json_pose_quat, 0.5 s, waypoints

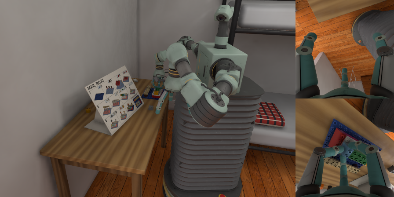R 300 -422 50, 0 1 -100, 23 97 1, 20, tips 0 -11 142, 21 7 144, -20 7 144. L 299 287 258, 0 0 -100, 0 -100 0, 142, tips 0 82 147, 71 -41 147, -71 -41 147. Base. Camera 447 1121 714, -4 -89 -44, -100 3 2
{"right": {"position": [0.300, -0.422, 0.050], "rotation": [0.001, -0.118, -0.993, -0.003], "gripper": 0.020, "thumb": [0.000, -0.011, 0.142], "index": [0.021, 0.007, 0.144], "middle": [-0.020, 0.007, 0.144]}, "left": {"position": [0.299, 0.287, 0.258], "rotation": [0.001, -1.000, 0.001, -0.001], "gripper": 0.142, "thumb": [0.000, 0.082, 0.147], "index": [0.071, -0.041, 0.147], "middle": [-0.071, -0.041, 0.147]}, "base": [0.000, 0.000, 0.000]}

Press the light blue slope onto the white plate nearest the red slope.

{"right": {"position": [0.298, -0.423, 0.040], "rotation": [0.003, -0.118, -0.993, -0.003], "gripper": 0.005, "thumb": [0.000, -0.004, 0.136], "index": [-0.005, -0.003, 0.130], "middle": [0.006, -0.003, 0.130]}, "left": {"position": [0.299, 0.286, 0.258], "rotation": [0.002, -1.000, 0.000, 0.000]}}
